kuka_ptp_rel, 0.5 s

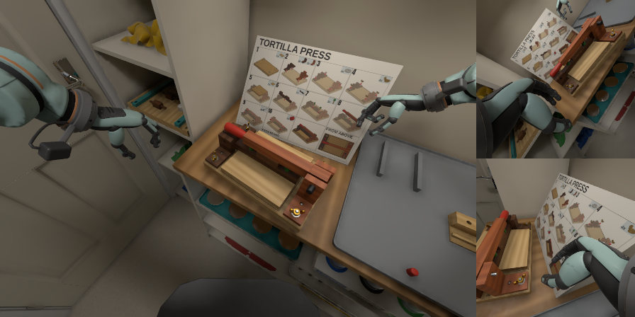R joints 59 86 -49 88 148 -73 23, 506 -325 172, -33 51 -79, 92 34 -17, 16, tips 13 19 105, 13 60 105, 5 37 62. L joints 61 90 -37 134 112 -69 37, 403 206 204, 0 0 -100, -70 71 0, 38, tips 13 -14 104, 20 -64 105, 5 -65 105. Torso joints 239. Base. Camera 141 0 506, 61 1 -79, 1 -100 0

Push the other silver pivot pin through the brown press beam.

R: PTP_REL {A1 -8.05, A2 1.49, A3 4.26, A4 -2.43, A5 4.93, A6 10.98, A7 -6.46}
R: GRIP(16.2)
L: PTP_REL {A1 0.02, A2 -0.05, A3 -0.03, A4 -0.05, A5 -0.01, A6 -0.03, A7 0.00}
L: GRIP(38.4)
